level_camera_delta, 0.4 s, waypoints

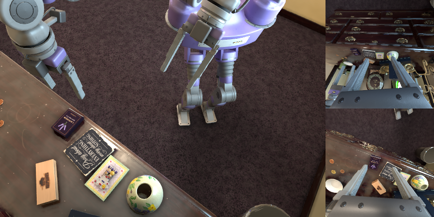R -224 459 306, 0 100 0, 94 0 -35, 74. L 53 425 331, -42 80 -43, 82 14 -55, 66. Camera 616, 3 87 49, 100 -4 0

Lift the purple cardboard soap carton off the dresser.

R472587490500521500500 L376533488465539517500
